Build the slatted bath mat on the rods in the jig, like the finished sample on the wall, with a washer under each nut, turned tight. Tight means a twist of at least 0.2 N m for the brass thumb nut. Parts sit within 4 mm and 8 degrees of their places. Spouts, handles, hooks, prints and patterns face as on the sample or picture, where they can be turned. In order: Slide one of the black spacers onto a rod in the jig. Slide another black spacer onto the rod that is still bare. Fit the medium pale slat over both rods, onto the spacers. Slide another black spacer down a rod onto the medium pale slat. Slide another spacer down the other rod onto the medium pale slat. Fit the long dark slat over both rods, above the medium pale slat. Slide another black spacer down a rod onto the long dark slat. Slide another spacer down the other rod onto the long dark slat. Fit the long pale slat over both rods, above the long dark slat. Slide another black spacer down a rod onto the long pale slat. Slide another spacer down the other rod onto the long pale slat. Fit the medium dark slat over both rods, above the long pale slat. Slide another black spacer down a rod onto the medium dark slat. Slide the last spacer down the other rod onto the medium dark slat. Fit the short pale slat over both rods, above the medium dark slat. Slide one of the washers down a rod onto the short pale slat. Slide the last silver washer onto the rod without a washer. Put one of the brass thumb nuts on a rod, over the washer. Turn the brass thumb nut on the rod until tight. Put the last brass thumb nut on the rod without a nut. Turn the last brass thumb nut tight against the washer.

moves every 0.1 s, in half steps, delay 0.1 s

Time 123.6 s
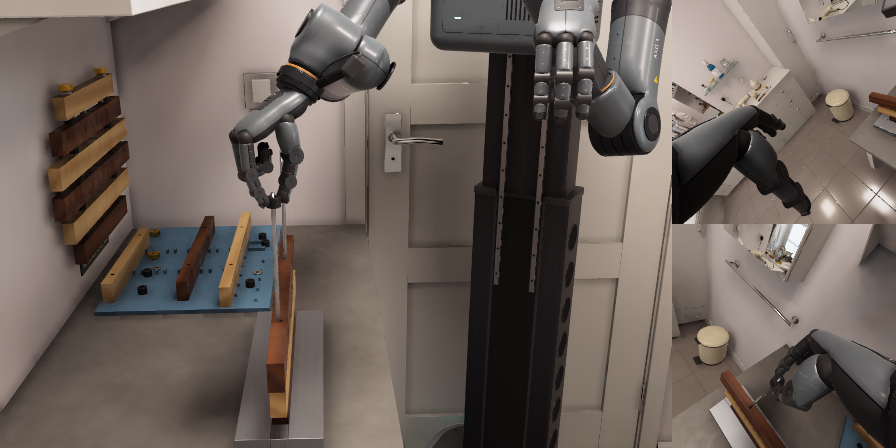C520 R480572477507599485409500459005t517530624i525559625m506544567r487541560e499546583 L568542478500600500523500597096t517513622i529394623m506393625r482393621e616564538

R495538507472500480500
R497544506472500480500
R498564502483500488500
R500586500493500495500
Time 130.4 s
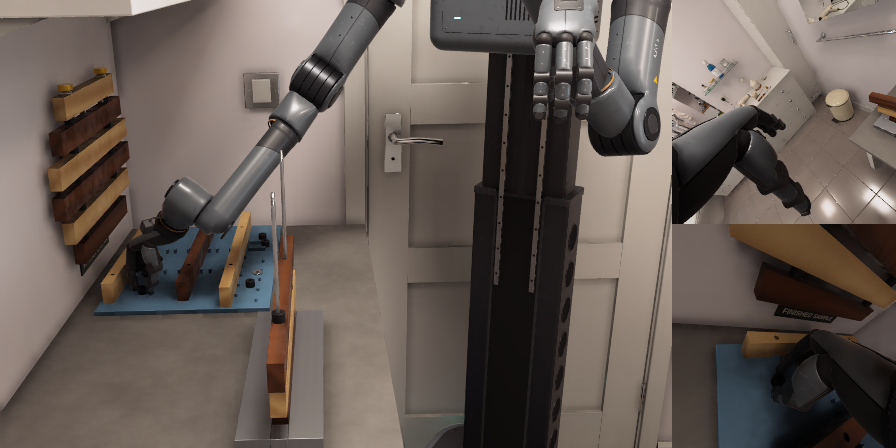C520 R403651587490599489423499564008t517529624i525563625m506544574r487540566e492558618 L568542478500600500523500597096t517513622i529394623m506393625r482393621e616564538

Rt500504500i499494500
Rt501503499i500497499
Rt501505498i500495497m500500497r500500498
Rr500500497
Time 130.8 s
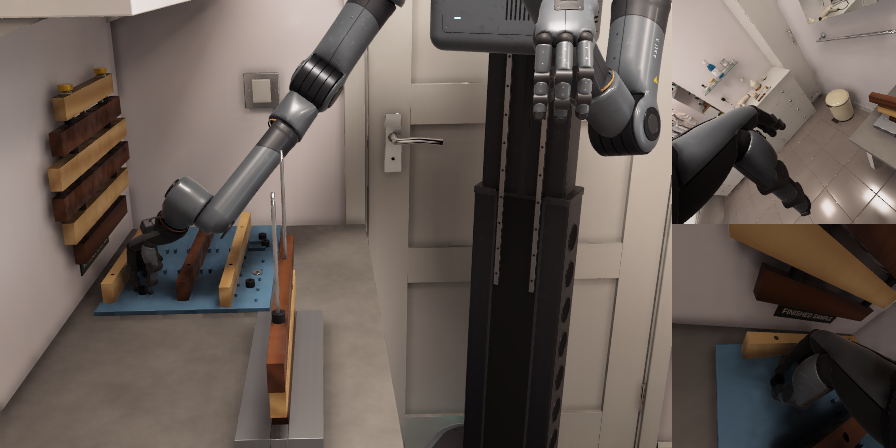C520 R403651587490599489423499564005t517530624i525561625m506544574r487540566e492558618 L568542478500600500523500597096t517513622i529394623m506393625r482393621e616564538

Rt501507498i500493498m500500497
Rm500500497r500500497
Rt501507499m500500497r500500497
R500496500
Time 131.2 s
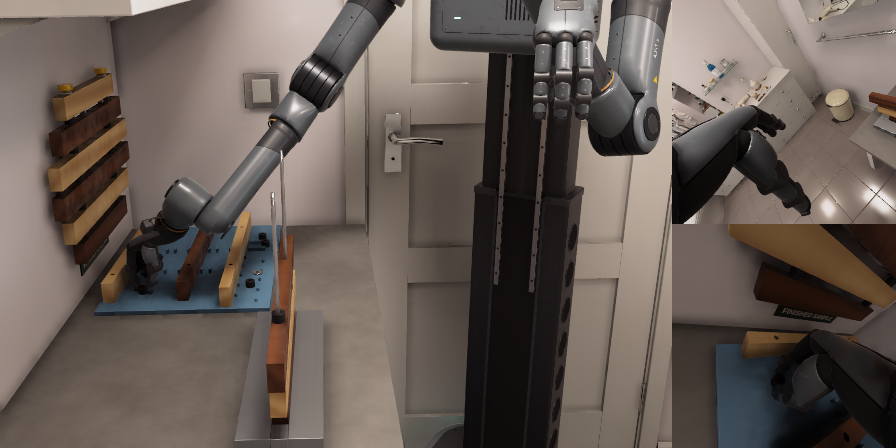C520 R403651587490599489423499564004t516531623i525560625m506544570r487540563e492558618 L568542478500600500523500597096t517513622i529394623m506393625r482393621e616564538

R500482500m500501498r500501498
R502464500
R511442493502496500500
R523422486500492500500
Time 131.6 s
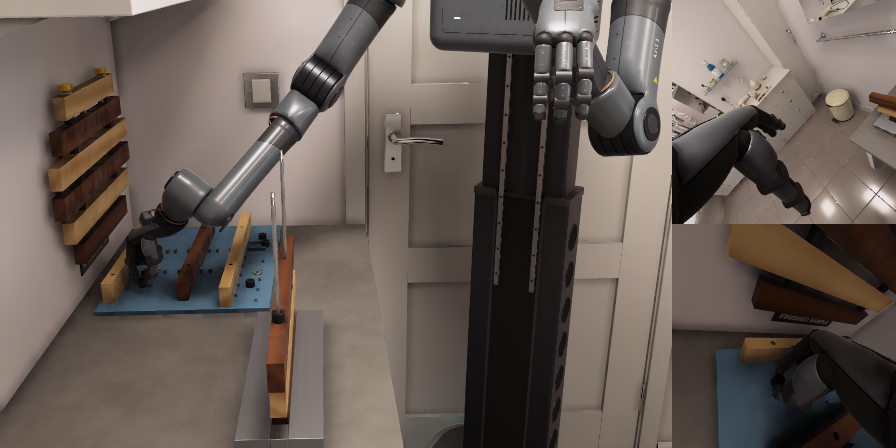C520 R403646586490599489423499564004t516531624i525560625m506545568r487541560e492558623 L568542478500600500523500597096t517513622i529394623m506393625r482393621e616564538

R542420474500486500500e513504571
R557426463500478500500
R564430454500474498500
R566430454500472498500
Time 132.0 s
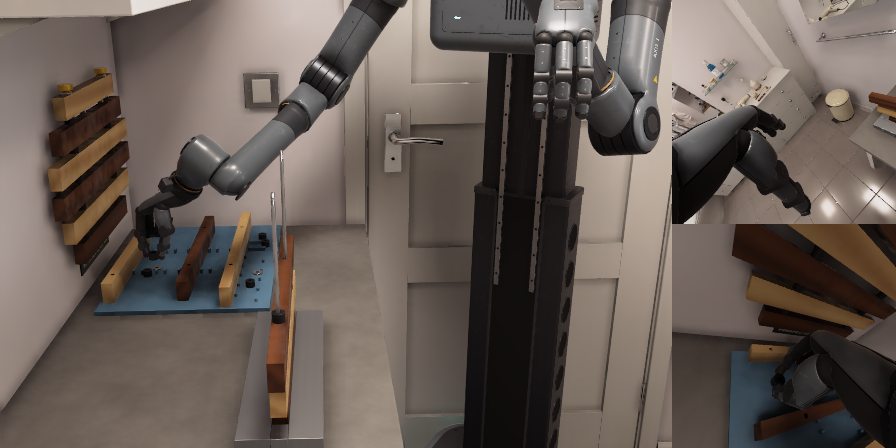C520 R414629580492599488415499553004t516531624i525560625m506545568r487541560e495560638 L568542478500600500523500597096t517513622i529394623m506393625r482393621e616564538

R566432454500470500500
R564432454500470500500e503494532
R564432454500468498500e497490528
R562434456500464498500
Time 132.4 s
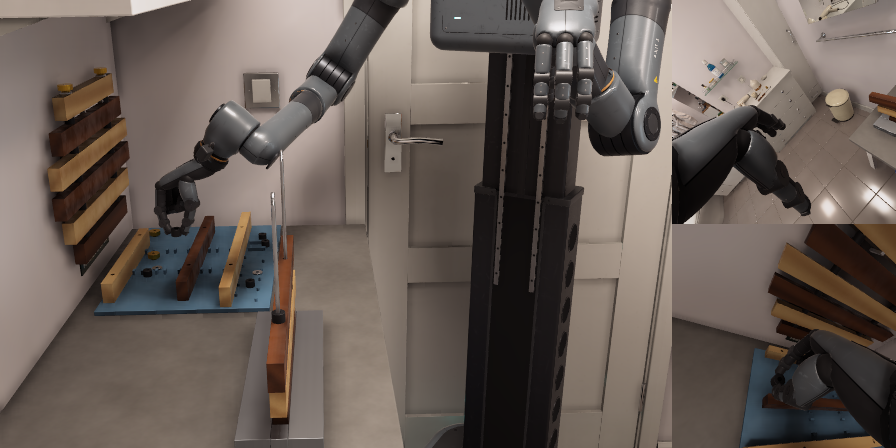C520 R428613569494599487405499533004t516531624i525560625m506545568r487541560e498560647 L568542478500600500523500597096t517513622i529394623m506393625r482393621e616564538

R562434456500462498500
R564434456500464498500
R564432454500464500500
R562432454500464500500e482486506
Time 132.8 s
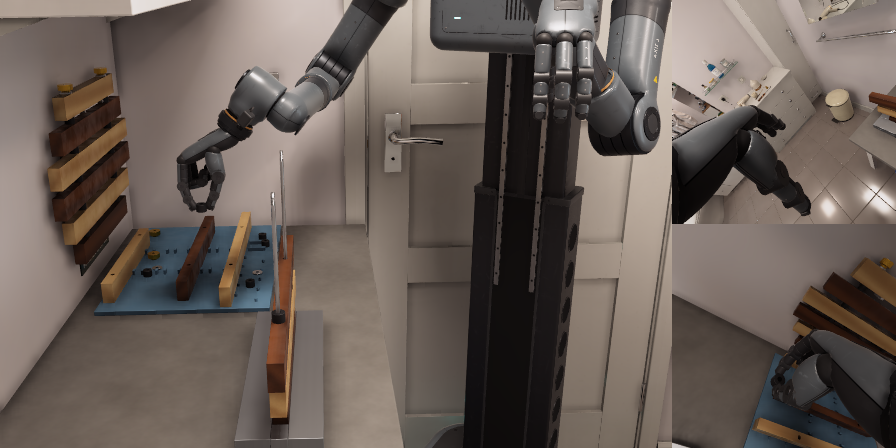C520 R443598560499599486400500505004t516531624i525560625m506545567r487541560e498558652 L568542478500600500523500597096t517513622i529394623m506393625r482393621e616564538

R562434456500464498500
R562434456500464498500
R562432456500466500500
R564430454500470500500
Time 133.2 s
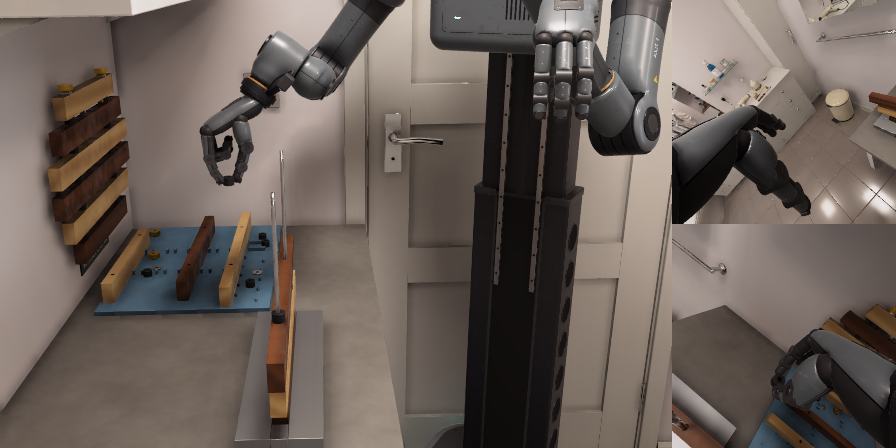C520 R457584550503599486403500478004t516531624i525560625m506545567r487541560e494555651 L568542478500600500523500597096t517513622i529394623m506393625r482393621e616564538

R564430454500472498500e475494464
R564432454500472498500
R562436456500474500500
R557444461500476500500
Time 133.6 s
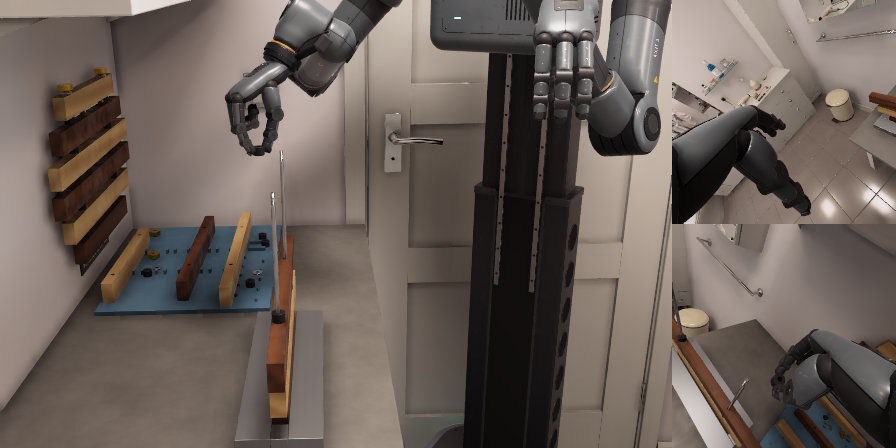C520 R472568540506599487410500457004t516531624i525560625m506545567r487541560e489554644 L568542478500600500523500597096t517513622i529394623m506393625r482393621e616564538

R540472472500484498500
R523500484
R509510493500498500500
R502504498
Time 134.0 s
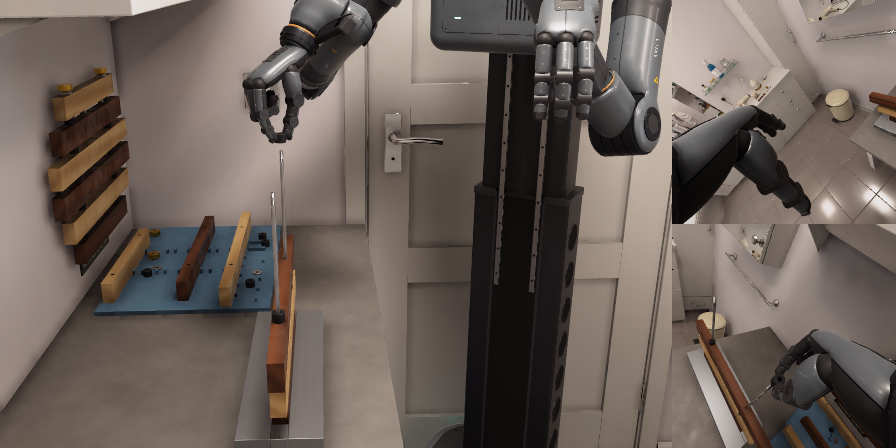C520 R480564535507599488414500448004t516531624i525560625m506545567r487541560e487554636 L568542478500600500523500597096t517513622i529394623m506393625r482393621e616564538

R500500500
hold
hold
R500506500500500498500
R500512500
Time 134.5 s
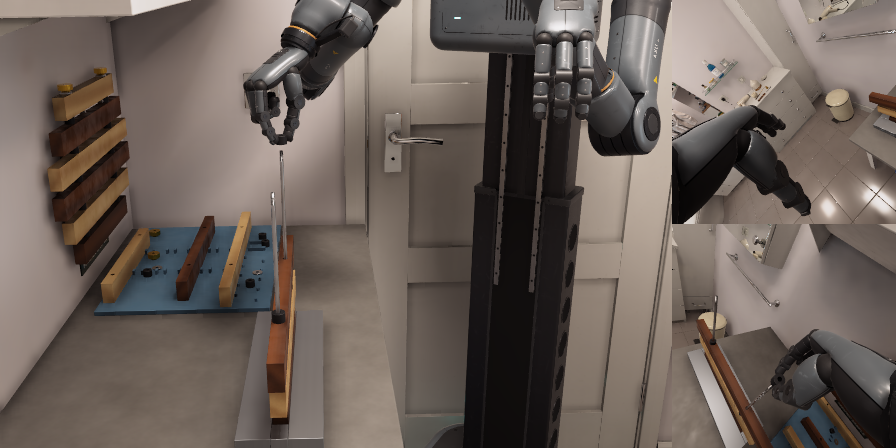C520 R480564535507599488415500448004t516531624i525560625m506545567r487541560e487554636 L568542478500600500523500597096t517513622i529394623m506393625r482393621e616564538

R498512500
R498512500
R500512500
R502510500
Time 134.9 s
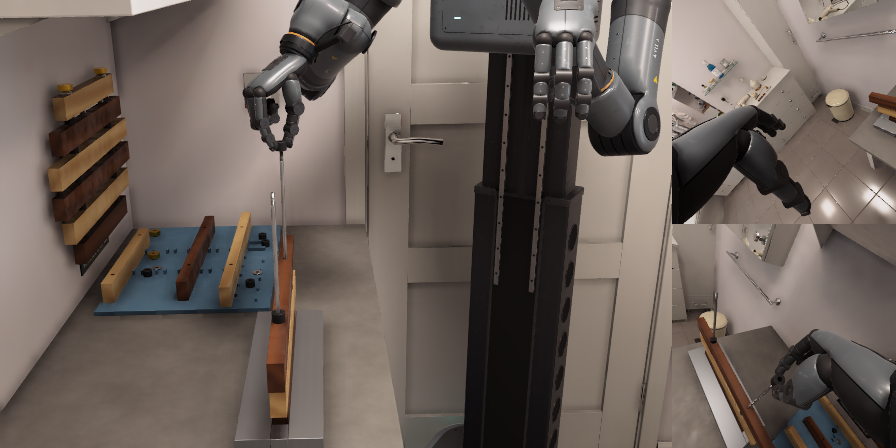C520 R479567535508599488414500448004t516531624i525560625m506545567r487541560e488555637 L568542478500600500523500597096t517513622i529394623m506393625r482393621e616564538

R502506500
hold
hold
R498516502496500500500
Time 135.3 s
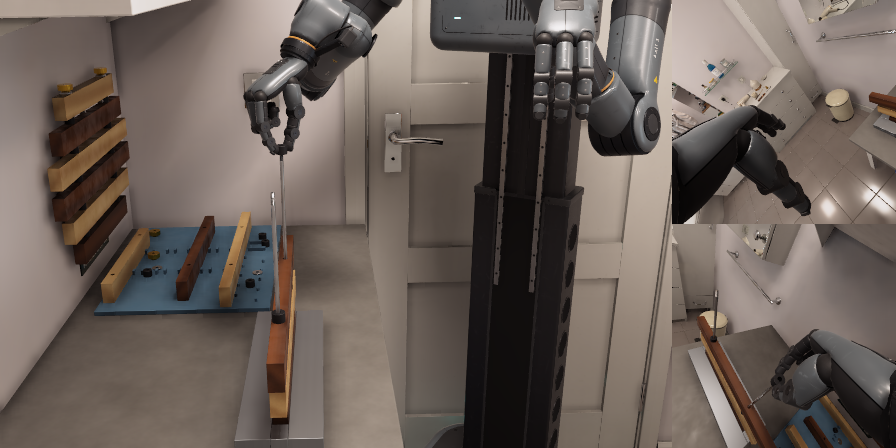C520 R480568535508599488414500448004t516531624i525560625m506545567r487541560e489555637 L568542478500600500523500597096t517513622i529394623m506393625r482393621e616564538

R498532502494500497500
R498538502487500489500e515504537
R498536502480500482500
R496538504476500478500
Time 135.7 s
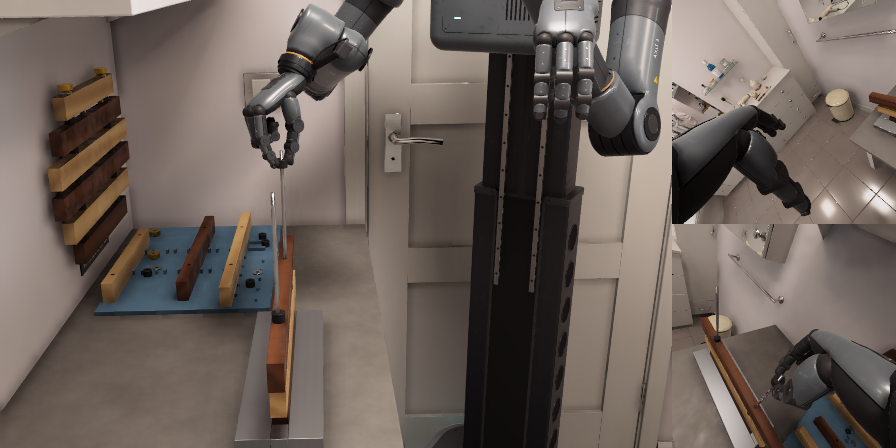C520 R480575535513597481415502448004t516531624i525560625m506545567r487541560e491556642 L568542478500600500523500597096t517513622i529394623m506393625r482393621e616564538

R496546504476500478500
R496566504485500485500
R500586500
R500598500
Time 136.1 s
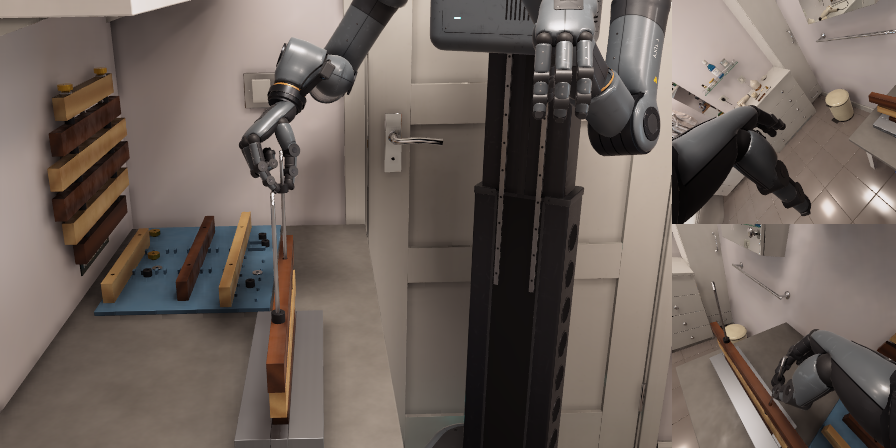C520 R479587535526591468415506447004t516531624i525560625m506545567r487541560e498558652 L568542478500600500523500597096t517513622i529394623m506393625r482393621e616564538

R500598500
R500586500
R502570500t502505499i500495499e516508497
R502550500t501502500i500498500
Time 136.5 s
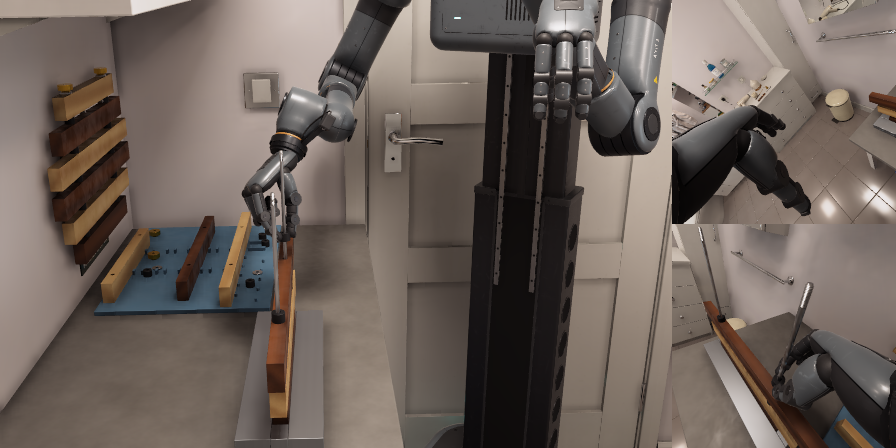C520 R479607535526591468415506447004t516531624i525560625m506545567r487541560e504561653 L568542478500600500523500597096t517513622i529394623m506393625r482393621e616564538

R500532500t500499500i500501500
R500514500t500499500
Rt500498500i500502500
R500500500t500498500i500502500
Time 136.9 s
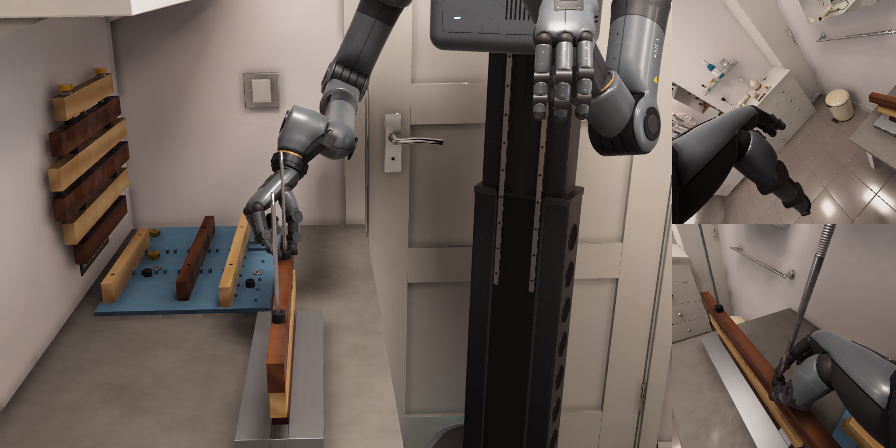C520 R479613535526591468415506447007t516530624i525562625m506545567r487541560e506562652 L568542478500600500523500597096t517513622i529394623m506393625r482393621e616564538

Rt500495500i501506500m500500501r500500501
Rt500494500i500506500m500499504r500499504
Rm500499505r500499505
Rm500500505r500500504
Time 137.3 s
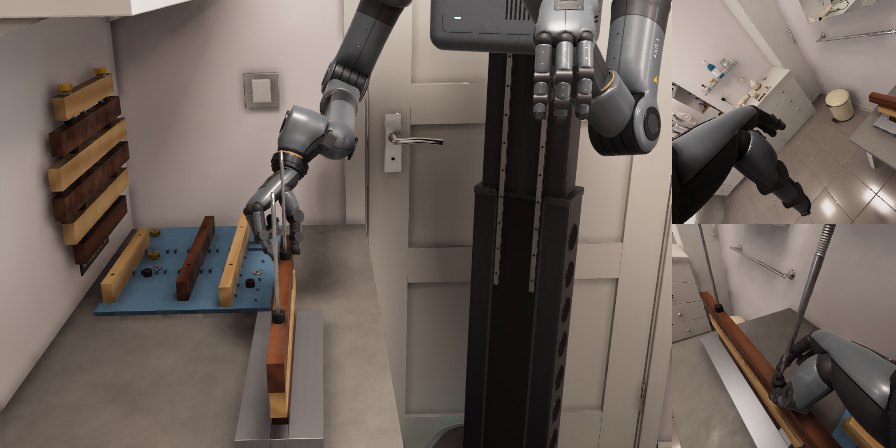C520 R479613535526591468415506448015t516524624i525568625m506544570r487540563e506562652 L568542478500600500523500597096t517513622i529394623m506393625r482393621e616564538

Rr500500503
R500496502m500500502
R496482504t501500500
R491470509m500500501
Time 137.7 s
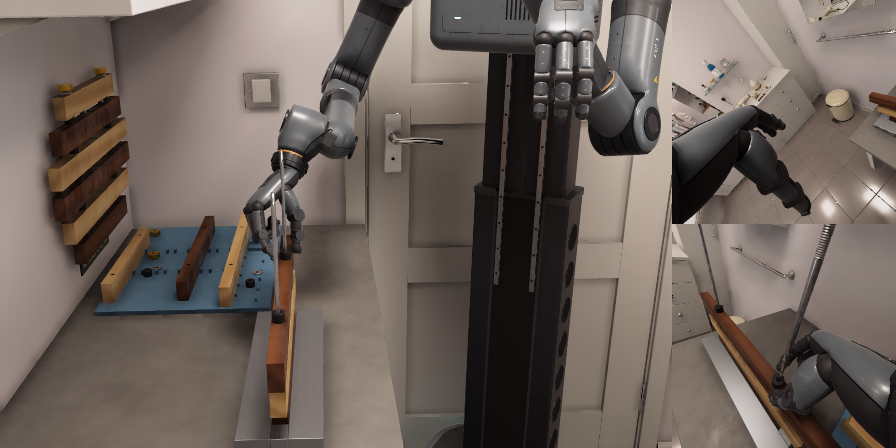C520 R479612535526591468415506448017t516523624i525569625m506544574r487540566e506562652 L568542478500600500523500597096t517513622i529394623m506393625r482393621e616564538

R489466511
R491470509
R496482504
hold
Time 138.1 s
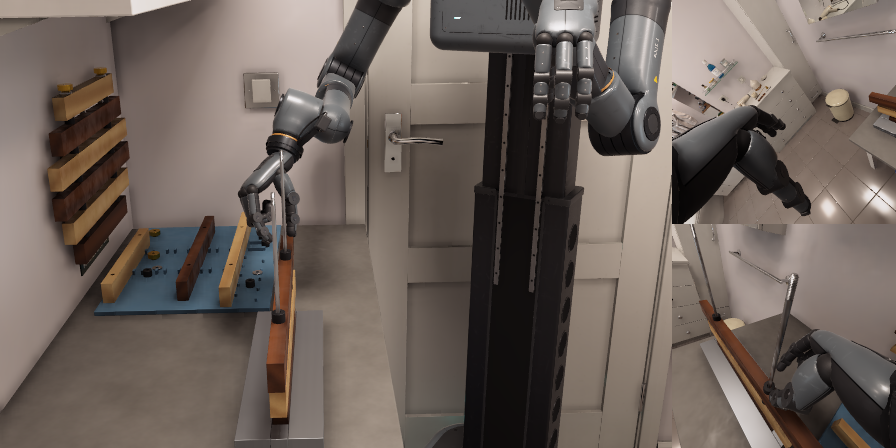C520 R477606537526591468415506448017t517523624i525569625m506544575r487540566e504560654 L568542478500600500523500597096t517513622i529394623m506393625r482393621e616564538

hold
hold
Rt500499500i500503500m500500501
Rt499491501i501513501m500501513
Rt499478501i502524501m500513534
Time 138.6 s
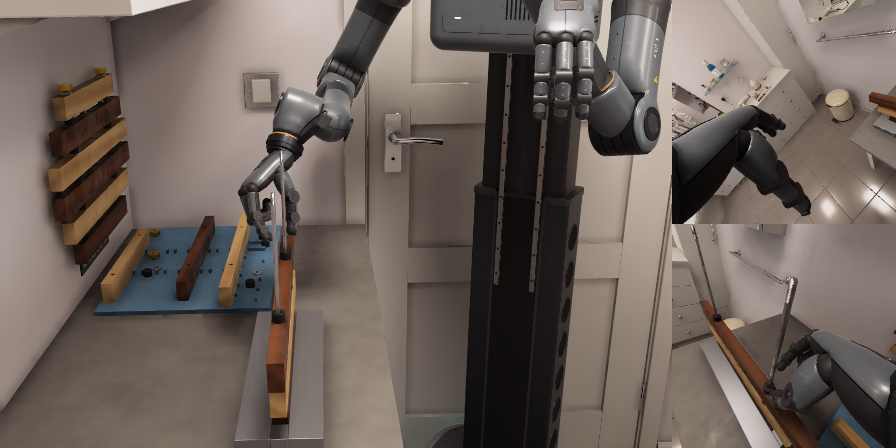C520 R477605537526591468415506448018t517522624i526571626m506544576r487540566e504560654 L568542478500600500523500597096t517513622i529394623m506393625r482393621e616564538

Rt500473499i503531498m500543545
R500500500t501474497m500554534
Rt501483497m500546515
Ri501505499m500526502
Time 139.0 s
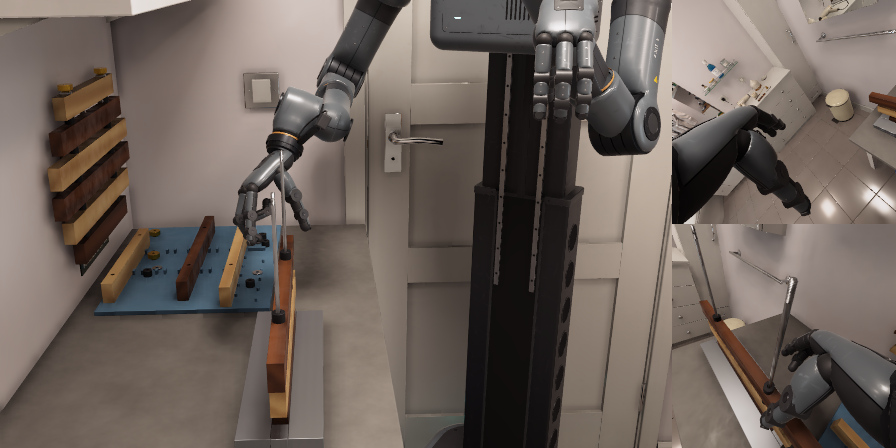C520 R477605537526591468415506448087t517492623i529603624m506589625r487540566e504560654 L568542478500600500523500597096t517513622i529394623m506393625r482393621e616564538

hold
Ri500500501m500502499
R493502509t500505501i499489501m500494499
R480504522502502500500t500511501m500489499
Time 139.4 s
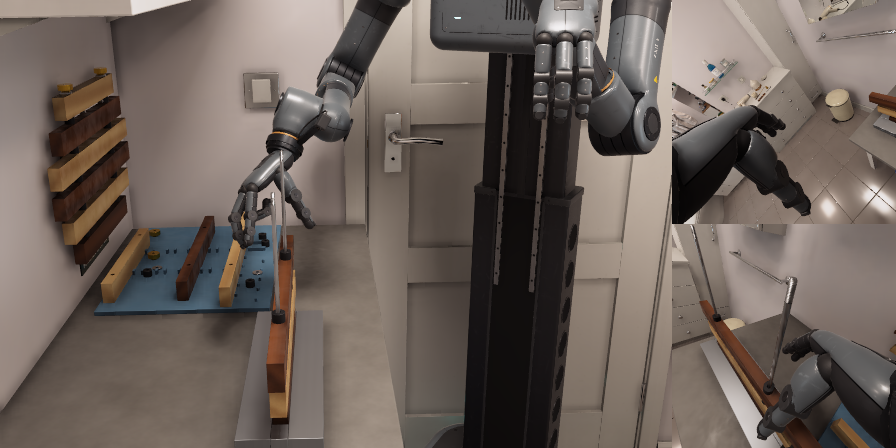C520 R477606537526591468415506448096t517487622i529605624m506605625r487540566e504560654 L568542478500600500523500597096t517513622i529394623m506393625r482393621e616564538

R464506542502504502500t500513502i499489500m500488500
R445508561505508506500t500511501i499490500m500487500e492476541
R437514574507510507500i499488500m500488500
R433518578507512507500i499488500m500488500
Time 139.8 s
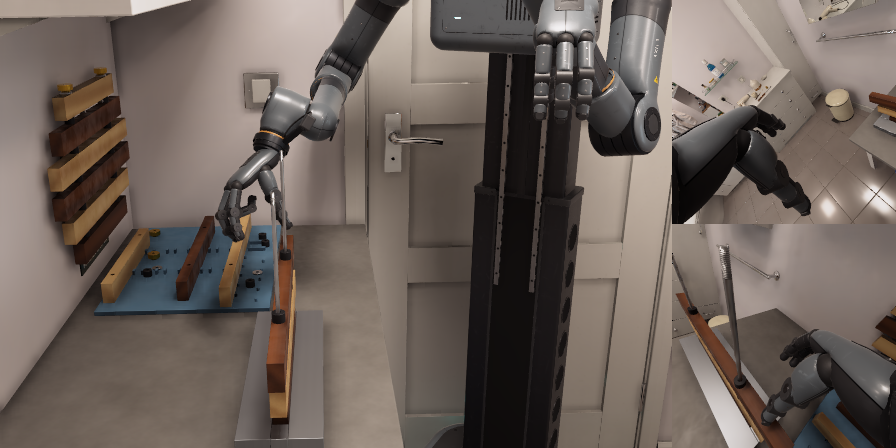C520 R468607548522593470413505451070t517502626i527589625m506589624r487540566e503557661 L568542478500600500523500597096t517513622i529394623m506393625r482393621e616564538

R431522579509514507500t499504498i499489500m500488500
R433526578511514509500t499509499i500495500m500495500
R435530578511514509500t500511500i500496500m500495500e505482528
R435534578509514507500t500511500m500498500
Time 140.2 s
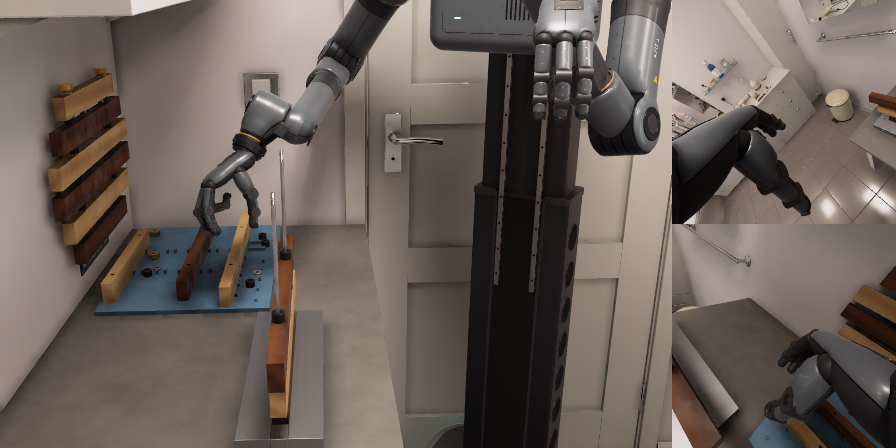C520 R452613565514596474408503461052t517509623i526577625m506578624r487540566e504552669 L568542478500600500523500597096t517513622i529394623m506393625r482393621e616564538

R437538576509512507500t500502500i500496500m500497500r500500499
R441546578509512509500t500501500i500499500m500499500r500500501
R443550576509514509500
R448556573511514507500t500505500i500499500m500498500r500500499
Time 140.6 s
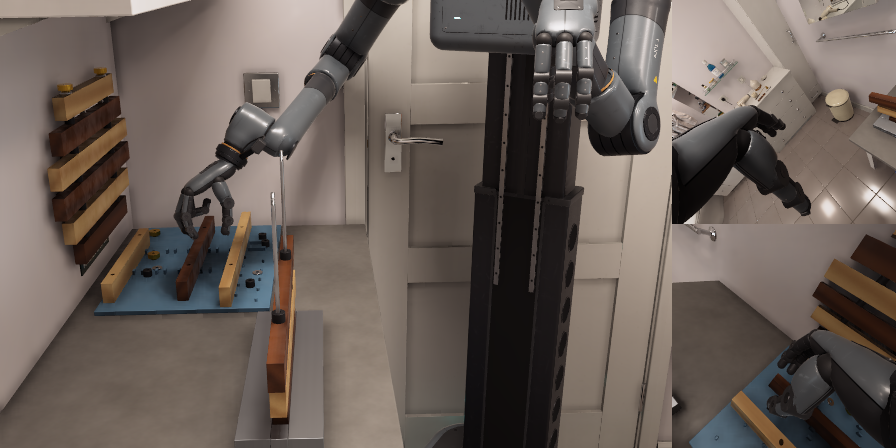C520 R438622582506598479405499470044t517514624i526574625m506575624r487540567e506550673 L568542478500600500523500597096t517513622i529394623m506393625r482393621e616564538

R452558573511516509500t500503500i500501500m500501500r500500499e513516491
R459558576511518511500t500503500i500499500m500499500e521520488
R476552585511518511500i500501500m500501500r500500501
R496540593513518511500
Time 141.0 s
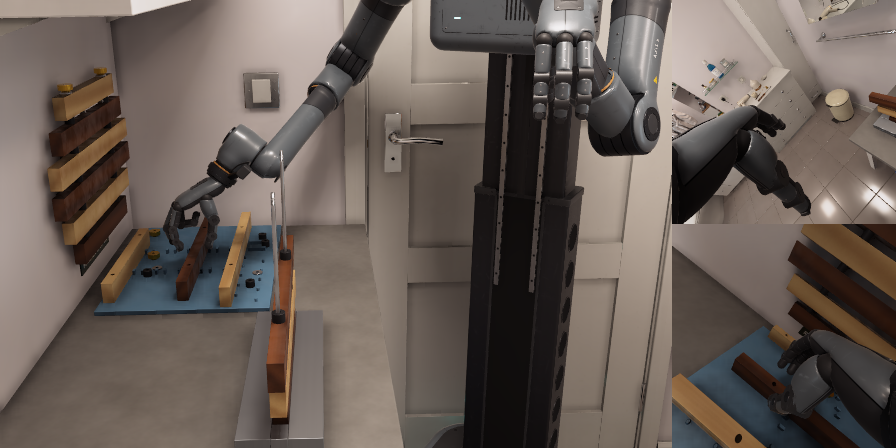C520 R427635599497599487402495482040t517518624i526574625m506574624r487540566e509553671 L568542478500600500523500597096t517513622i529394623m506393625r482393621e616564538

R530516588513516511500
R561486575509514509500
R576478563507512507500e582484543
R577486555507510507500e578482535
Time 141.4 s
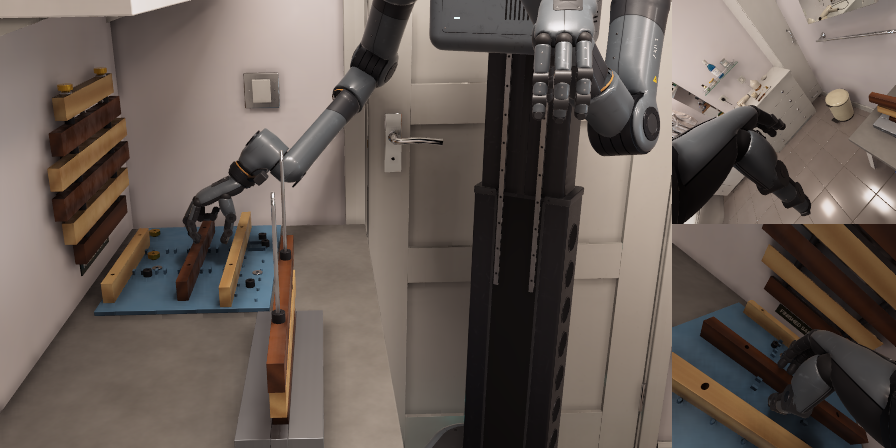C520 R435636618489599495401489493040t517518624i526575625m506575624r487540567e523554676 L568542478500600500523500597096t517513622i529394623m506393625r482393621e616564538

R558502537505506506500
R530520517
R509522505
R500512500
